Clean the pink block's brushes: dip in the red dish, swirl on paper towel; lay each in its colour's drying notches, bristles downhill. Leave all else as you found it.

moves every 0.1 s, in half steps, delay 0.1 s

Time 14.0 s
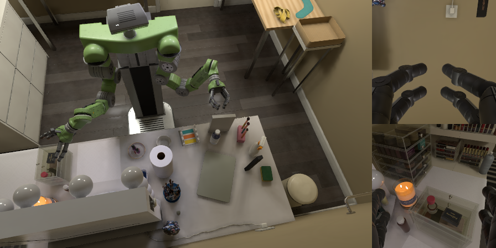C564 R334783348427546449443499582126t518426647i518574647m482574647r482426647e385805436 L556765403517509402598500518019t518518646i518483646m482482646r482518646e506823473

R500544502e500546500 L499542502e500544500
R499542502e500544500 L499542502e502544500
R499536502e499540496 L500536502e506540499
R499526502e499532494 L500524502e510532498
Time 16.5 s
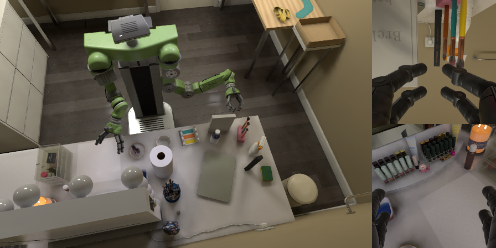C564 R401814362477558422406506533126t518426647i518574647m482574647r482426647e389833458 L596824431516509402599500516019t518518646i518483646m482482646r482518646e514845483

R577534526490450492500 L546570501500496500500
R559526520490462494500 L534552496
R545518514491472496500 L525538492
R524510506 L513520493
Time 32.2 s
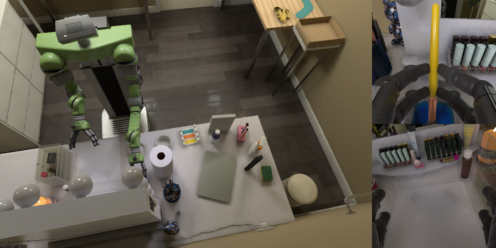C564 R357823367514551415401512492126t518426647i518574647m482574647r482426647e318842468 L440842322517535408402500482005t518510646i518488647m482488646r482510646e423843453

R503514514506492500500 L500490502
R506532525511484503500 L500480502
R509552537518482506500 L500464502
R513568542523484509500e488506517 L499452502
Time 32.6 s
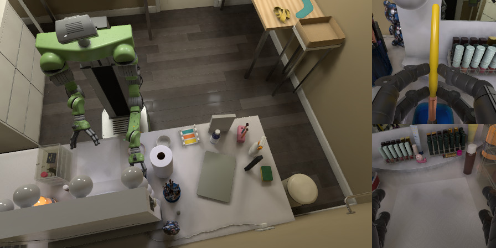C564 R358826369517555418402512487126t518426647i518574647m482574647r482426647e317842471 L440840322517534408402500482005t518510646i518488647m482488646r482510646e423843453

R512586538530490513500e493508506 L499440502
R512598530533494518500 L497438503500502500500
R509596520532500519500 L484450508500516498500
R506586515527504516500 L465474517503534495500
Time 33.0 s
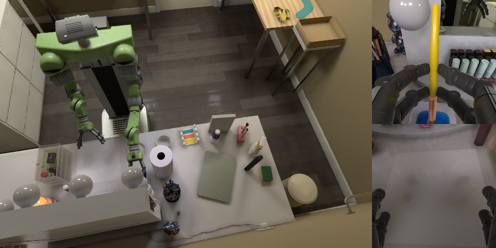C564 R361844377518571432402506481126t518426647i518574647m482574647r482426647e316843473 L440829322516534408402500483005t518510646i518488647m482488646r482510646e423840450

R504564509519506510500 L439492528502548493500
R503548505512504505500 L416502533503558495500
R501534504505502503500 L401514533503564497500
R499524502 L395522526504568499500
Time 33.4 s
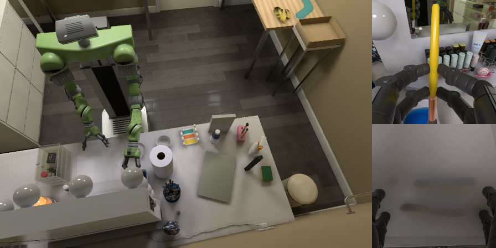C564 R362859379510581443401500484126t518426647i518574647m482574647r482426647e316843471 L428827327490536407401504513005t518510646i518488647m482488646r482510646e424839453

R498518500 L396526520504572501500
R500512500 L399528517505572503500
R500510502 L403530516503572503500
L403530518503572503500
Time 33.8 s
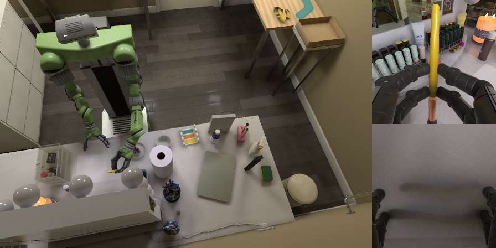C564 R361862379509582443401500484126t518426647i518574647m482574646r482426647e316844471 L405832332448539424418503557005t518510646i518488647m482488646r482510646e426839449

L405528524503572503500
L407524532503572505500
L412520543501568506500
Rm500499501 L418516549501560506500
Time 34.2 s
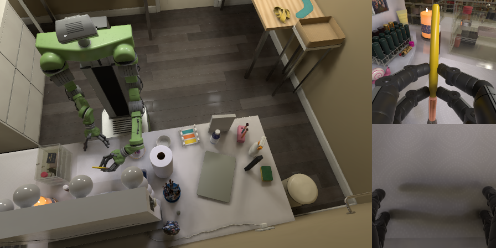C564 R362862379509582443401500484126t518426647i518574647m482575646r482426647e316844471 L385838338417538459456501590005t518510646i518488647m482488646r482510646e426834437

Rr500499500 L432514550501548504500
Rm500498501 L445512545501538504500
L463512534500530502500
L479512522500522502500
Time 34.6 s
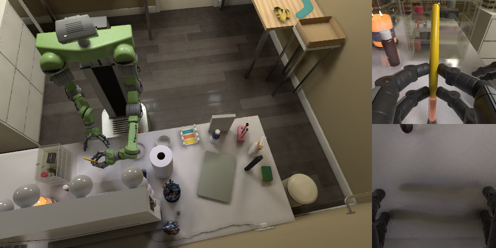C564 R362862379509582443401500484126t518426647i518574647m482574647r482426647e316844471 L370841348407535490489500599005t518510646i518488647m482488646r482510646e424831430

L490508511
L497504505500504500500
hold
hold
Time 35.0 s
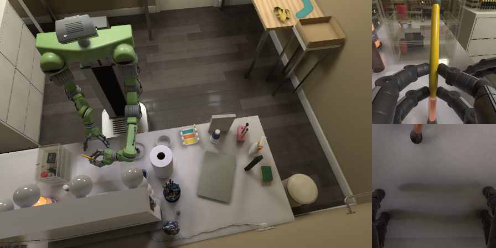C564 R362862379509582443401500484126t518426647i518574647m482574647r482426647e316844471 L367842351406534499499500600005t518510646i518488647m482488646r482510646e423830428

hold
hold
L498500500
Rr500499499
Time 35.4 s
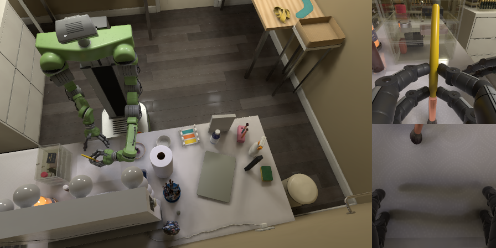C564 R362862379509582443401500484126t518426647i518574647m482574647r482426647e316844471 L367843351406534500499500600005t518510646i518488647m482488646r482510646e423830428

hold
hold
Rm500498501
Rr500499500
